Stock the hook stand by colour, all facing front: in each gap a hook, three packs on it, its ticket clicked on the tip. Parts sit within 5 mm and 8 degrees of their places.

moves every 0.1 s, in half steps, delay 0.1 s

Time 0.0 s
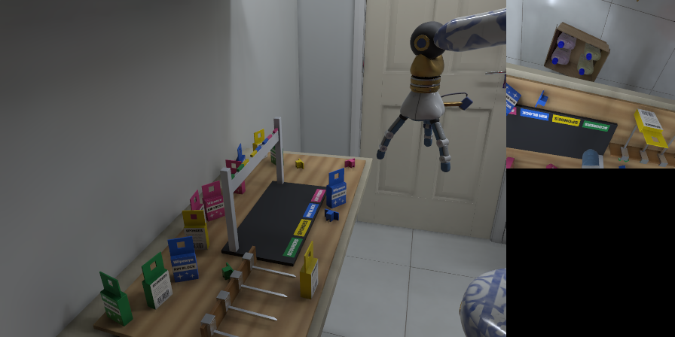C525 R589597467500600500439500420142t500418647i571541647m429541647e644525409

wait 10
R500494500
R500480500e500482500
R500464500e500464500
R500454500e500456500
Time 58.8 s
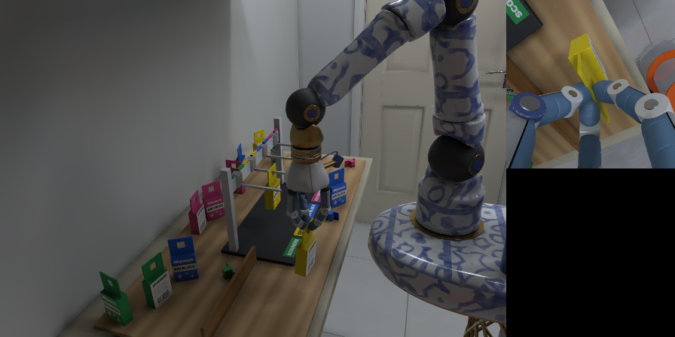C525 R521618435499600500511500401000t500493647i508505648m493503646e589514451

R519486533498544502500
R526482543499560504500i486490491m511497494
R528480551499570504500
R528480553497574503500
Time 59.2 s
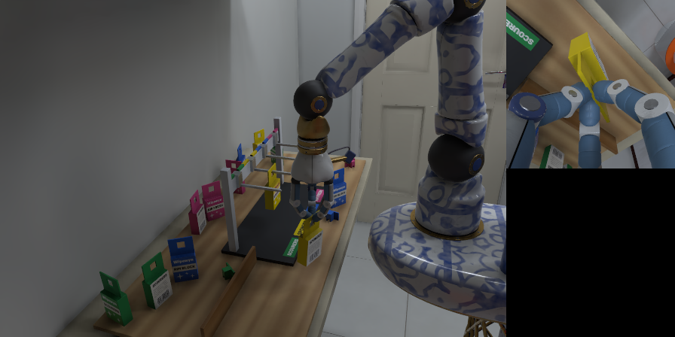C525 R525615441497600499479499402000t500493647i508505648m493503646e596512455

R526482554497576503500
R524484554498578502500
R519486551498576502500
R515490550497576503500
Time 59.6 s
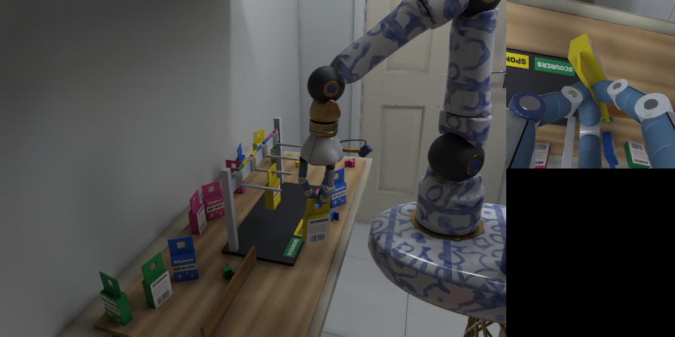C525 R530611453494600499430495429000t500493647i508505648m493503646e606512461

R511492551497578503500
R509492549497578503500
R504496548497576503500
R501498549497576503500
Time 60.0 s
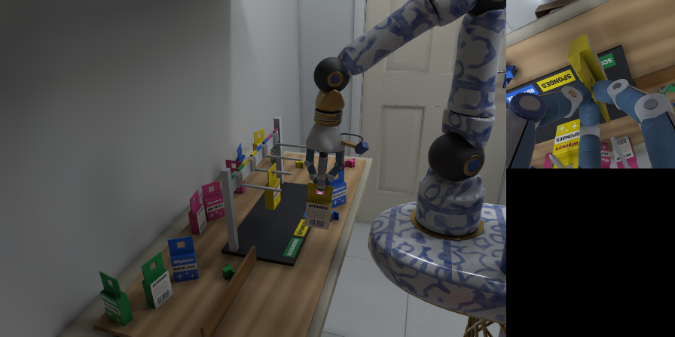C525 R533609464491600501402492480000t500493647i508505648m493503646e612512462

R495500550496576501500i486489491m511498495
R490502549494578501500
R486506550495578503500
R485506551495576503500
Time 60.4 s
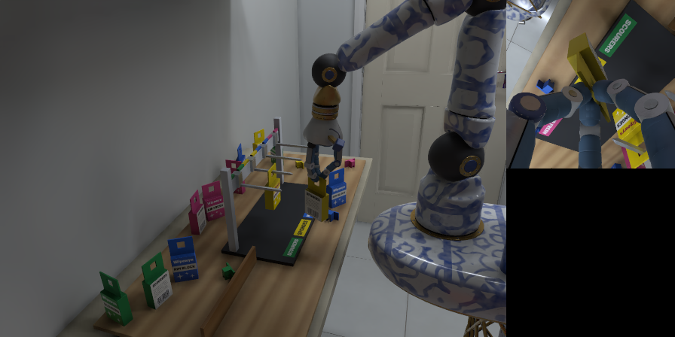C525 R532610475491600502408491537001t500493647i509505648m493503646e610512462

R483508551494576501500
R479510552496576501500
R478512550496570501500
R479510546496562501500
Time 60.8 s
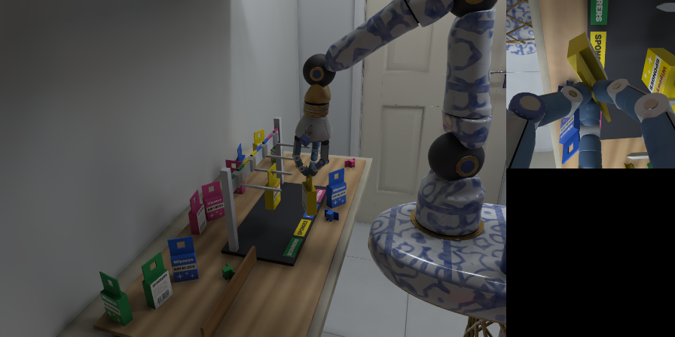C525 R529611486491600503443493582001t500493647i509505648m493503646e602512461

R483508534496548501500
R488506521498532500500
R494502511
R498500502500504502500
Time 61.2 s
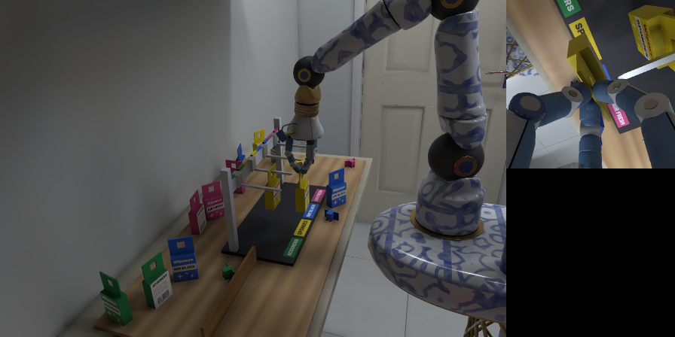C525 R525613494492600503477496597001t500493647i509505648m493503646e595512462

hold
Rt499509495i485489490m511498495
R498498500
R482498504502502502500
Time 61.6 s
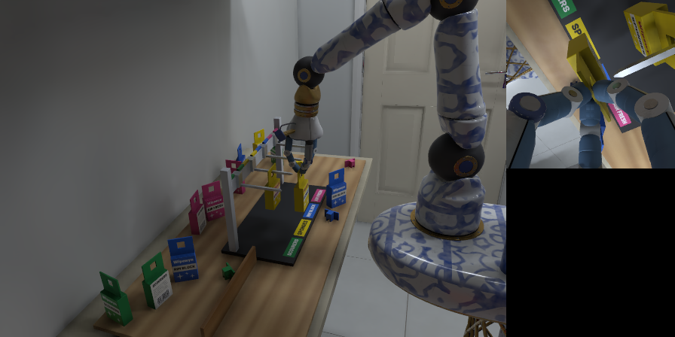C525 R525614494492600503479495598001t500493647i509505648m493503646e595512462

R463498510505504505500
R449498517506504507500
R443498521504502509500
R447500520504500509500
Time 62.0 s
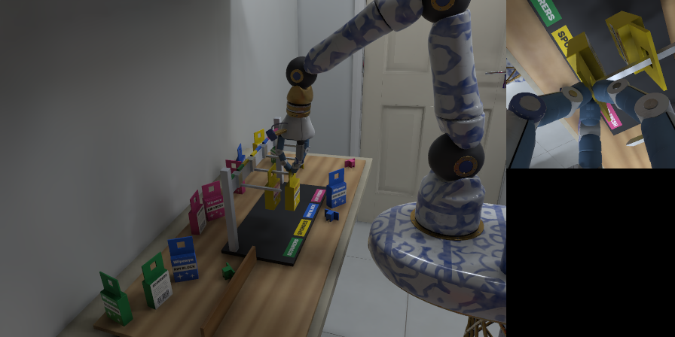C525 R518613496489599506482492598000t500493646i509505648m493503646e590513462

R455500518504500509500e466508495
R463500516504500507500e472508496
R470500513504498507500
R483500508
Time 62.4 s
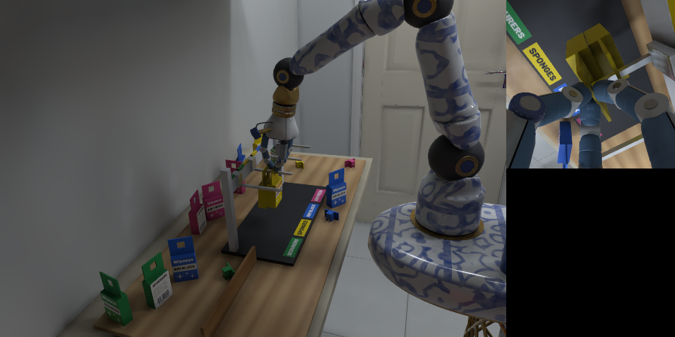C525 R507613500483598508482489598000t500493646i509505648m493504646e582515462

R497500503500500502500
hold
R500500500
Rt499509496i484488489m510499495
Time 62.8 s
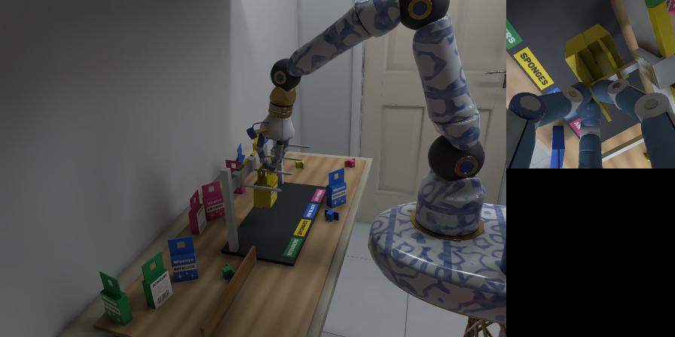C525 R505613501481598509482488598000t500493646i509505648m493504646e581516462

R498500500
R494500501
hold
hold
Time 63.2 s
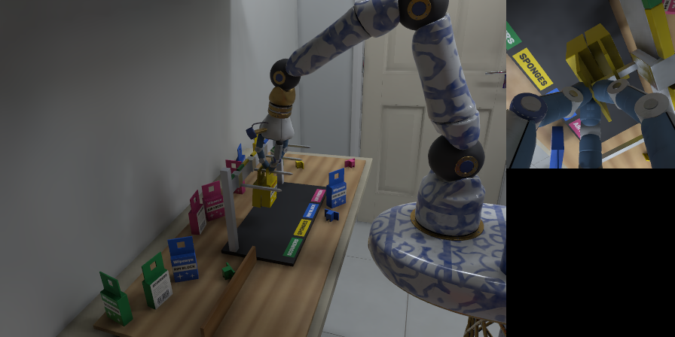C525 R505613502481598509482487598000t500493647i509505648m493504646e580516462

R502500500499502496500
R502500500499502494500
R500502500498502492500
R502502500498502492500t499507496i488491492m508499496
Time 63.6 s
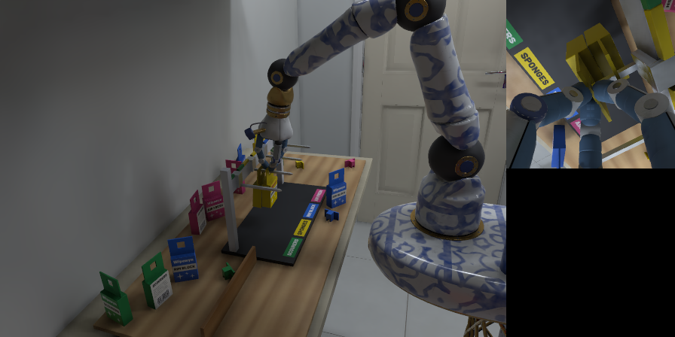C525 R505614502484598509483488598000t500493647i509505648m493504646e579516462

Rt500502499i496497498m503500499
Rt500499500i501500500m499500500
Rt500499500i501500500m499501500
Rt500498500i501500500m498501500
